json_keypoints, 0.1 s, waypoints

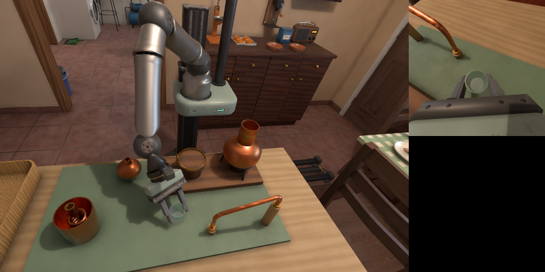R 666 -161 848, 58 34 -74, 50 -86 0, 46. Camera 960 -204 1429, -72 22 -66, 20 97 11
{"arm": {"points": [596.8, -201.8, 937.5, 649.4, -132.9, 848.3, 682.4, -189.6, 848.0]}}

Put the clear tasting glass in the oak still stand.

{"arm": {"points": [593.0, -203.6, 959.6, 646.7, -136.7, 870.3, 677.3, -189.3, 870.1]}}
